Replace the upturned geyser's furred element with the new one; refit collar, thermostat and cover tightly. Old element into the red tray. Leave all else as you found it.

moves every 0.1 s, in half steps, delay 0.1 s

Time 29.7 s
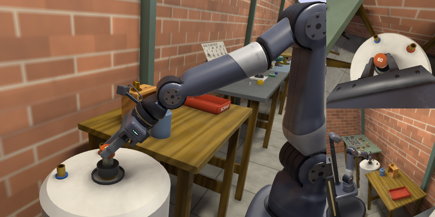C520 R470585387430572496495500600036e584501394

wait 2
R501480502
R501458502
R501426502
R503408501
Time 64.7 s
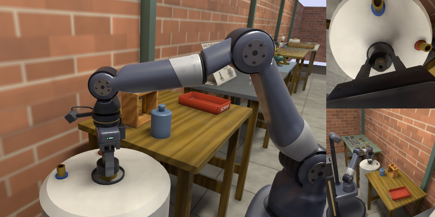C520 R472597387500600500455500589056e554516392

R503498501500476500500
R503498501500496500500
R503498501
R503492501
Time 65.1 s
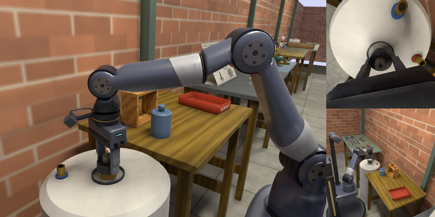C520 R472596387500600500432500573056e553516392

R503464501
R505436502
R513426502500504500500
R524438503500510500500
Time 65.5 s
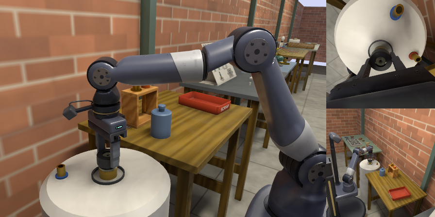C520 R472589388501600500432500573056e555515393

R549468503500522500500
R573498503500532500500
R580516504500536500500
R577522503500538500500
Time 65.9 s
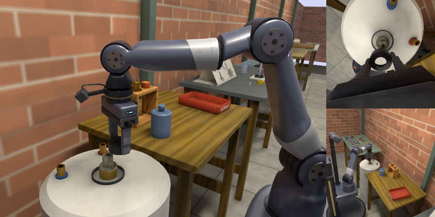C520 R482582388501600500444500583056e565509393

R561534503500538500500
R545546503500538500500
R529562502500536500500
R514570501500532500500
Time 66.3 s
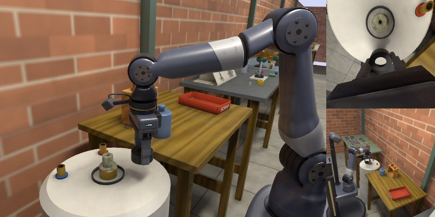C520 R495590389500600500470500595056e575504393

R505554502500518500500
R503528501500506500500
R503510501
hold
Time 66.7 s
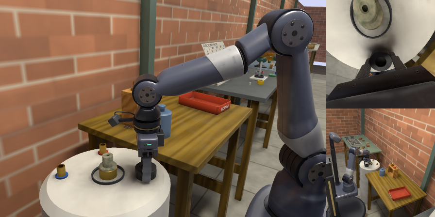C520 R497601389501600500485500599056e572505393

hold
R501500502500500500515
hold
R501498502
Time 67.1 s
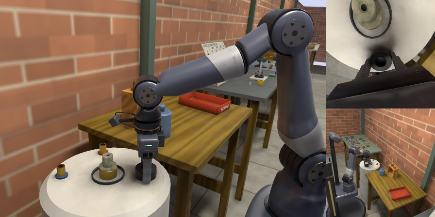C520 R497601389500600500485500599063e573505393

hold
hold
hold
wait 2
R497464499498506513500
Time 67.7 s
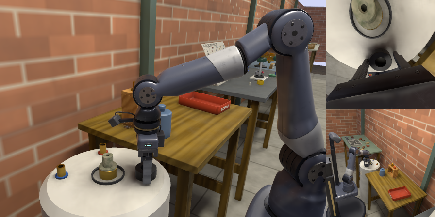C520 R497601389500600500485500599071e573505393

R493432499497514524500
R487432501497514531500
R477456499498510533500
R470472500498504533500
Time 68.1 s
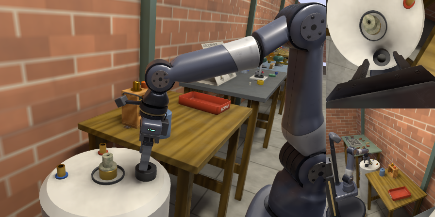C520 R494590389482598499493500600071e582501394

R468480499497500536500
R466486500498500538500
R465486499498500538500
R467488498499500535500
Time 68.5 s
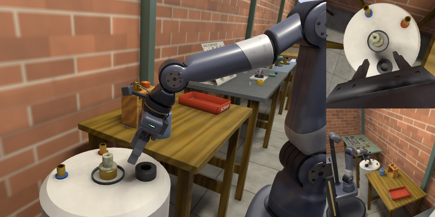C520 R487586388457590498494500600071e589500394

R467490498499500535500
R465496499499500530500
R461504499498500526500
R454524500498500517500
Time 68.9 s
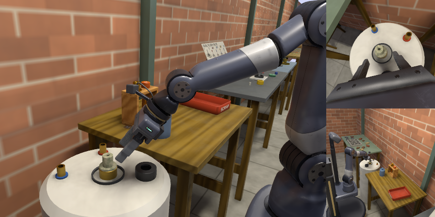C520 R479585388437577497495500600071e591499394

R453542498
R466536500
R484518500
R496504500
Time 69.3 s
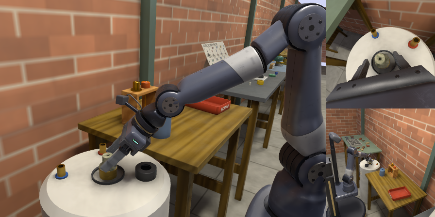C520 R470592388433574496495500600071e581502394

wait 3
R503498501500500500460
R503498501500500500460
R501500502500500500460
R501500502
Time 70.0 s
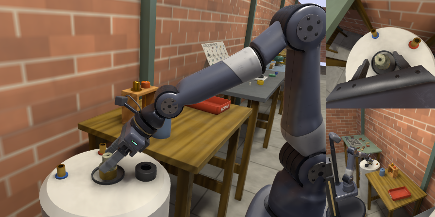C520 R470592387433574496495500600071e580502394

hold
hold
R503498501500500500460
R503498501500500500460
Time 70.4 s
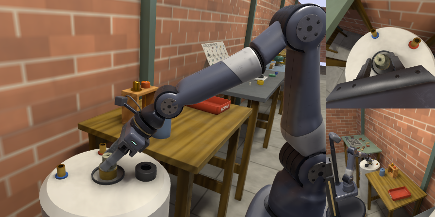C520 R470592387433574496495500600049e580502394

R501498502500500500460
R501500502500500500464
hold
hold
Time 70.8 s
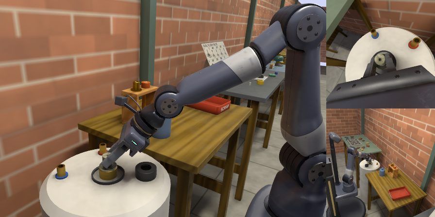C520 R470592387433574496495500600027e580502394

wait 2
R500488500
R500478500
R500468500
R501452502
R503422501
